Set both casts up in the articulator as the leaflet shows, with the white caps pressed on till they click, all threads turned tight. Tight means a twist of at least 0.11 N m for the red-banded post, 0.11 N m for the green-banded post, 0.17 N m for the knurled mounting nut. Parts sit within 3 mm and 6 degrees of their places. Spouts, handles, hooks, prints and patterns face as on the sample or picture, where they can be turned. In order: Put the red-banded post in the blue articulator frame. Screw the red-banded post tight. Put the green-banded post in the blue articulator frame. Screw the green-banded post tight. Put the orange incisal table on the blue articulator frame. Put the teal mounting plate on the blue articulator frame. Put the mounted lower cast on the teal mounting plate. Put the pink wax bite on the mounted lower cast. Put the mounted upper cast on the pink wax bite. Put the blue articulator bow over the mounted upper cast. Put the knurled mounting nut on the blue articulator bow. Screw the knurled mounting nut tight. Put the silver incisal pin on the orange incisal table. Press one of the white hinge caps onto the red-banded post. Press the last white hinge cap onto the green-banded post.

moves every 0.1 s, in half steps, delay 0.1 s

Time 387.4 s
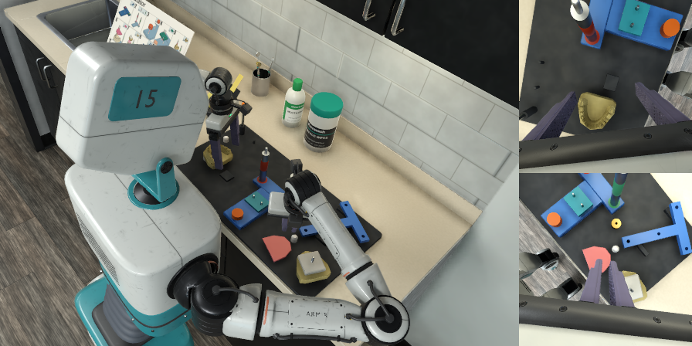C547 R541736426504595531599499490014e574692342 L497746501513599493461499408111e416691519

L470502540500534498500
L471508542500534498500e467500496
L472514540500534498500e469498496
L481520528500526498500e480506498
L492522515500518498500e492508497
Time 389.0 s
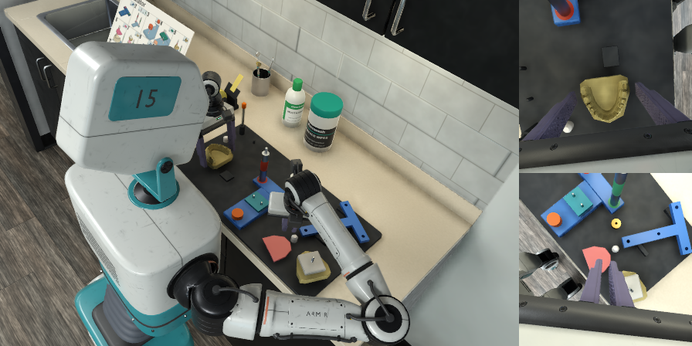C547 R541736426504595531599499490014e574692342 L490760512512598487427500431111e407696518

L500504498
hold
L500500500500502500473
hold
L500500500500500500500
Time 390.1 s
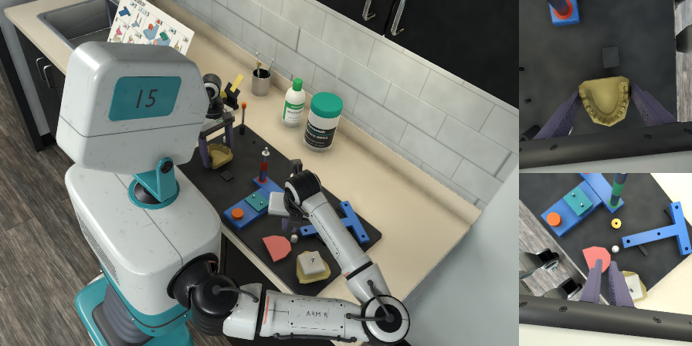C547 R541736426504595531599499490014e574692342 L490761512512598487428500431090e407696518

L517464472500476502500
L526470461502466504500
L527478457502464504500
L525484459500464504500
L524486461500464502500
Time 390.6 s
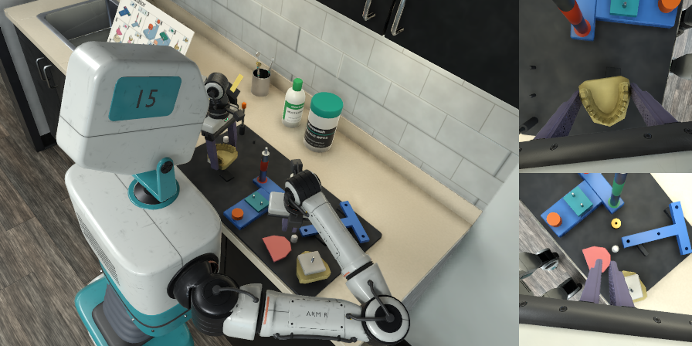C547 R541736426504595531599499490014e574692342 L496753503512599492448499414090e412694519

L524488463500462502500
L524488463500462502500
L524490463500464502500e536488500
L524492465502464500500e538484498
L524492467502462500500
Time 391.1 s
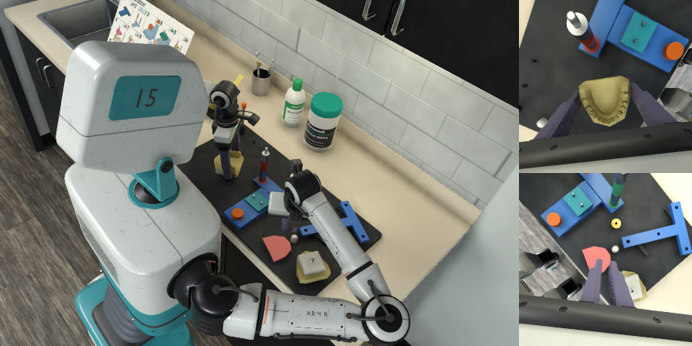C547 R541736426504595531599499490014e574692342 L502750493512599497481499402090e422692519

L524490467500462500500
L526492467500462500500
L526494467502462500500
L526494467502464500500
L526492467500464498500
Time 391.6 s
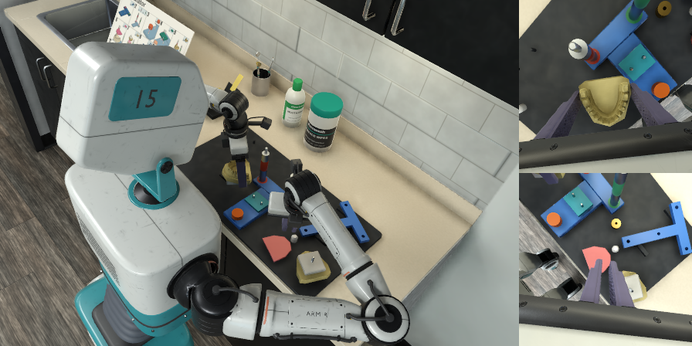C547 R541736426504595531599499490014e574692342 L509749484512599503516501401090e434689518

L528494466500462498500
L530496466502462498500
L534498466502464496500
L538498465502464496500
L541502473500464496500
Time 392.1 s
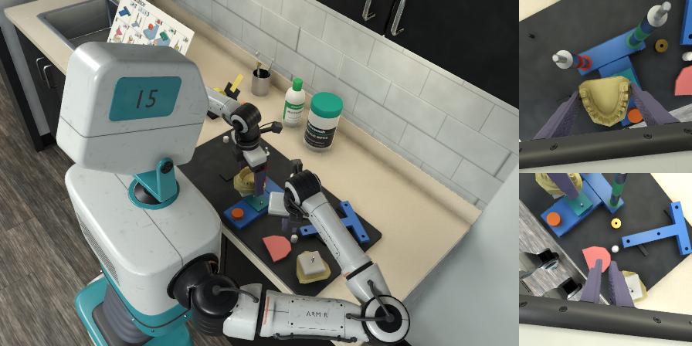C547 R541736426504595531599499490014e574692342 L517748476513599508546501411090e447687514

L544508483500466496500
L535514492500474496500
L520518500502486498500
L506514503
L502506502
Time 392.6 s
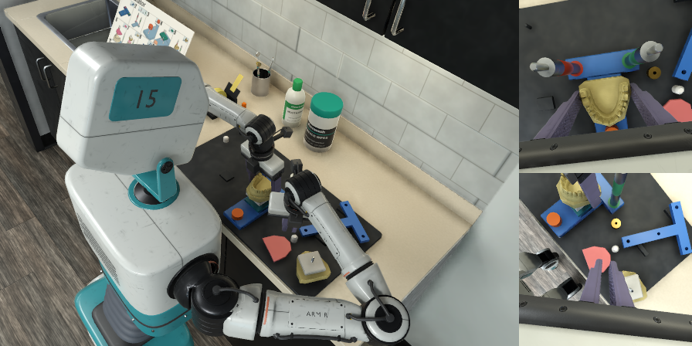C547 R541736426504595531599499490014e574692342 L526751472513599512568500427090e458688509

L500500500
hold
hold
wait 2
L500504500
L500508500
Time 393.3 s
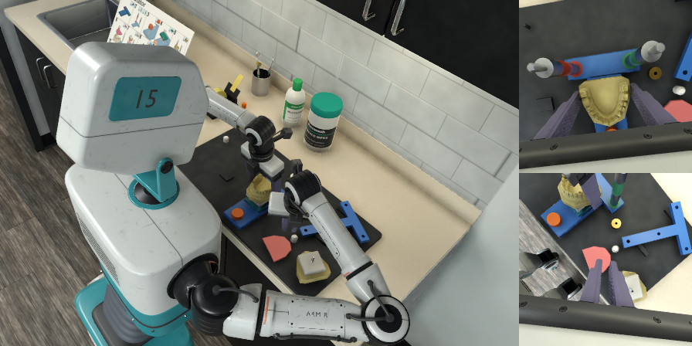C547 R541736426504595531599499490014e574692342 L526752472513598512568500426090e458689509

L500510500
L500510500
L500510500
L500510500
L498508500
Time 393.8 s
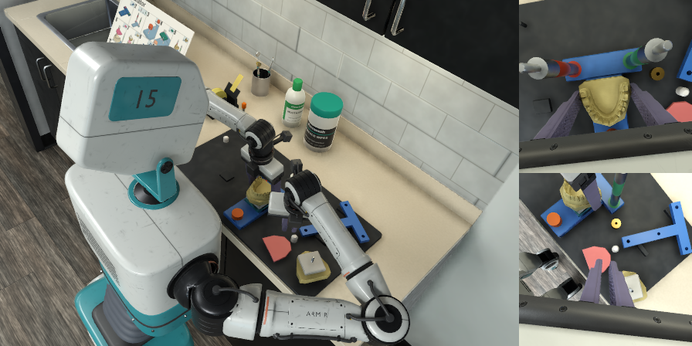C547 R541736426504595531599499490014e574692342 L527755472513598512568500426090e458690509

L498504500
hold
hold
R498504500498494498500 L500502500500500500514
R496508500498486496500
R494510501495476493500
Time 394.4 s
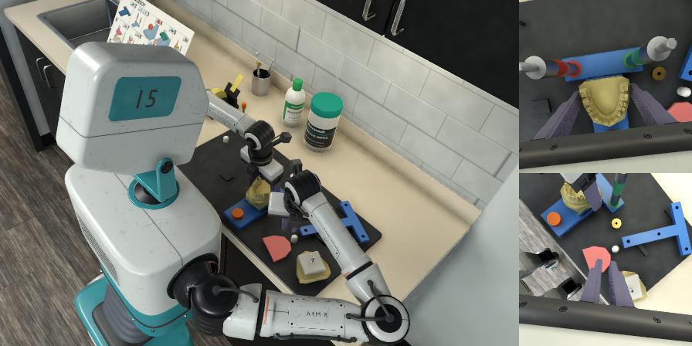C547 R541736426504595530600499492014e574692343 L526756472513598512568500426090e458691509

R490512499495468491500
R490514501493466491500
R492514499493464491500
R492512499493464491500
R490512499493464493500
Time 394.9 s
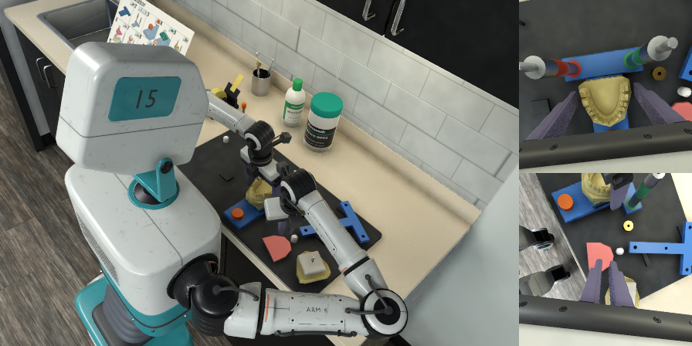C547 R539740426503596526598491520014e574693346 L526756472513598512568500426104e458691509

R492512501493466493500
R492512501493466493540 L500498500
R492510501493464493540 L498484498
R492510499493464493540 L496466496
R492510499495464493540 L491448495500504500500
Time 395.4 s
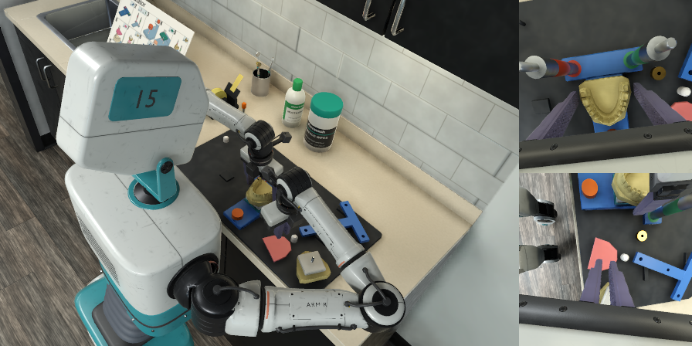C547 R537743426503598521584487552014e574694351 L526755472513598512568500426104e458690509

R492510499495464495540 L484438498500510498500
R492510499493464495540 L465436510502520496500e456468519
R492510501493464495540 L444444523501528494500e429472529
R490510501493464495540 L432464534501532494500
R492510499493466495540 L428484541503532494500
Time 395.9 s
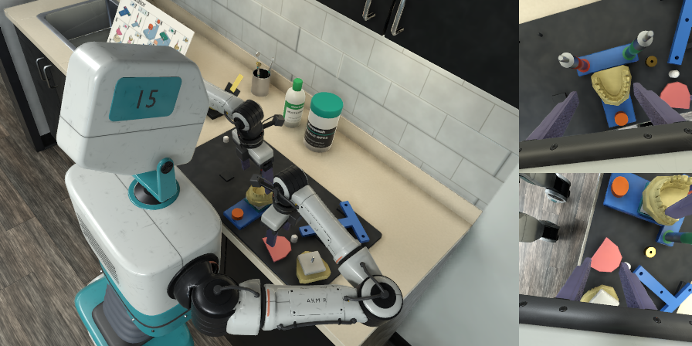C547 R535746426502599516561486578062e574694354 L519739474518598510557498418104e448683513

R494510501493464495500 L427496545503532494500
R494510501494464497500 L427500545503530494500
R492510499494464497500e498496514 L425502545503528494500
R492512499496464496500 L429500543505528493500
R492512501496464496500 L444496535504520496500
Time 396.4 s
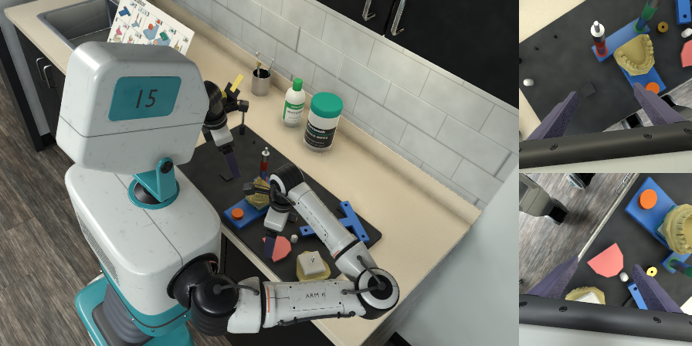C547 R532749426501599510530490595102e574695358 L499737485528596507530498405104e417687519

R494512499494464497500 L460494523502512500500
R494512499494464499500 L481496510
R494512499494464499500
R494514501494464499500 L500500502502500500500
R494514501494464499500
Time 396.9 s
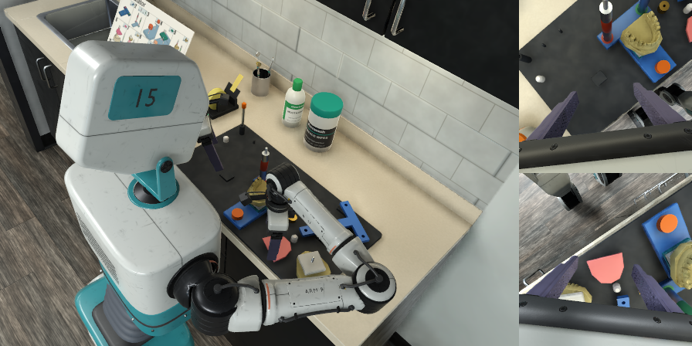C547 R531752426501600505496495600102e573696362 L489736490530595505520499402104e402688517

R494516499494464501500 L500500500500500500500
R498516498496466500500
R500512498496474500500
R500508500498482500500
R498506500
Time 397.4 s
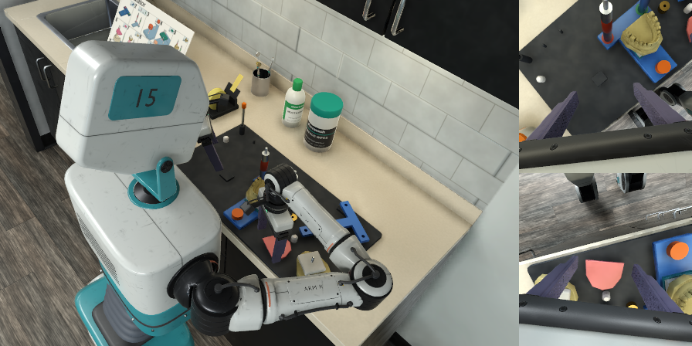C547 R529756426500600501465499594102e572698365 L489736490530595506519500402104e402688517

R500502500500498500500
R500500500
hold
R500502500
R500510500
R500522500
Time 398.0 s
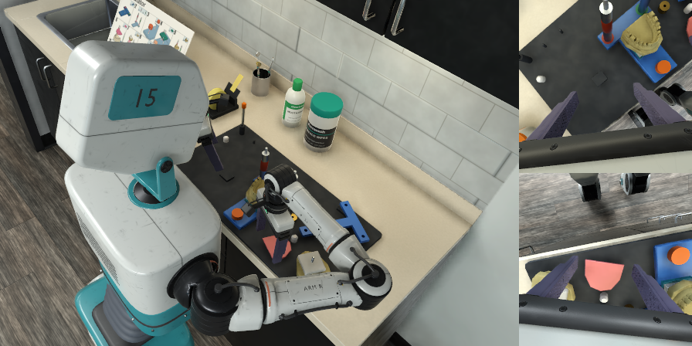C547 R529757426500600500461500592102e572698365 L489736490530595506520500402104e402688517

R500528500
R500528500
R500524498
R500520498
hold
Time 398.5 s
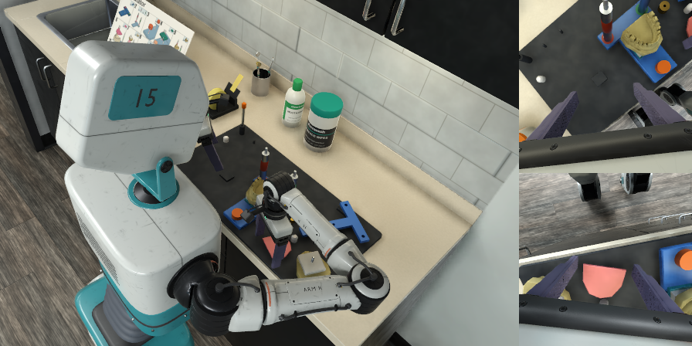C547 R529763426500600500461500592102e572702364 L489736490530595506519500402104e402688517

R500504500
R500500500500500498476
R500500500
hold
hold
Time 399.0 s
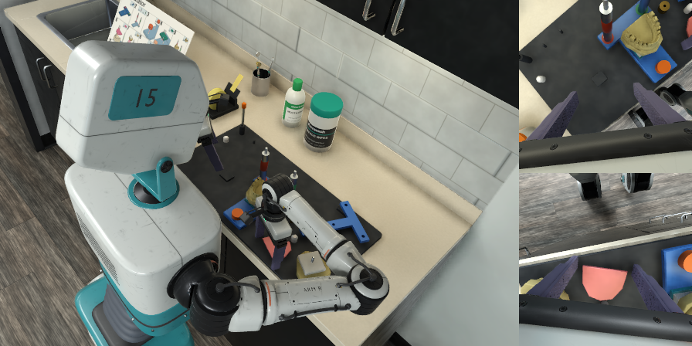C547 R529765426501600500462500592102e572702364 L489736490530595506520500402104e402688517

hold
hold
R500498500
R500484500500502500500
R500470502500506500497
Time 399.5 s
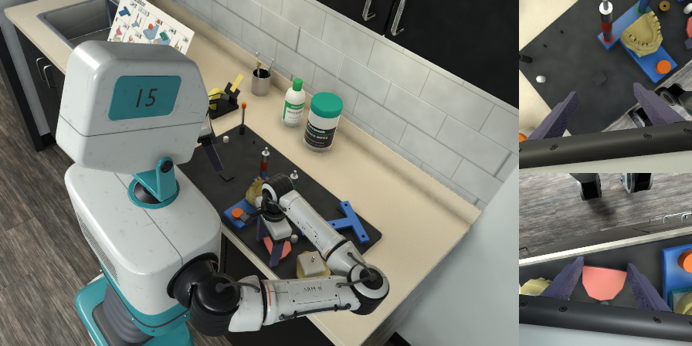C547 R529765426501600500461500592080e572702364 L489736490530595506520500402104e402688517

R500464504500518500500
R501466506500528500500
R499470510500534502500
R500472514500536500500
R502476516500536500500
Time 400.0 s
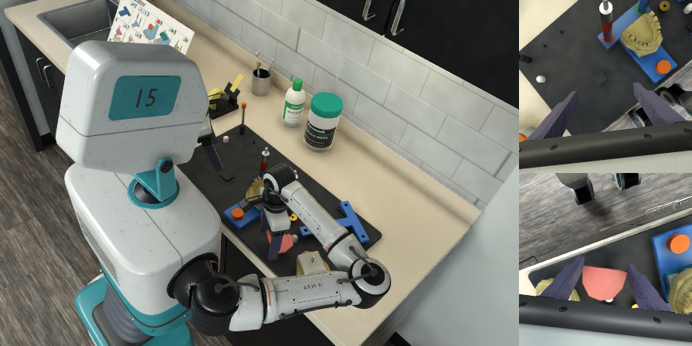C547 R529756427500600500480500598080e572698366 L489736490530595506520500402104e402688517

R500478518500536500500
R500480520500536500500
R501482522500536500500
R501484522500536500500e496482519
R500486520500536500500
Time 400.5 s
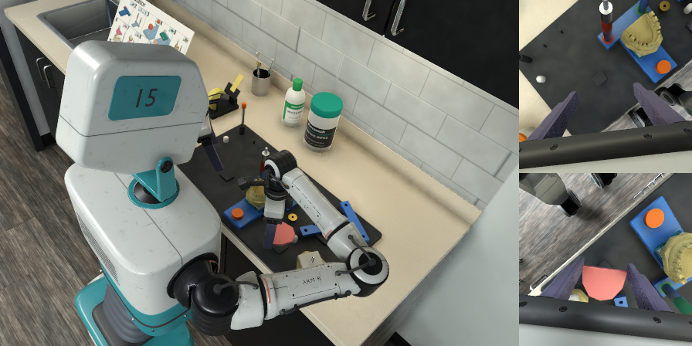C547 R529750432500600500514500599080e571695371 L489736490530595506520500402104e402688517

R501486522500536500500
R501486522502536500500
R501490522502536500500
R499490522500536500500
R499490522500536500500
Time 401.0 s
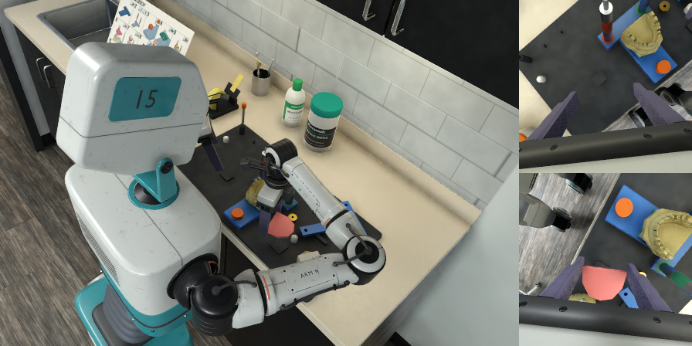C547 R530747438500600500547500588080e569692376 L489736490531595506520500402104e402689517

R501492522500536500500
R501492522502536500500
R501492522502536500500
R501492524500536500500
R501494524500536500500
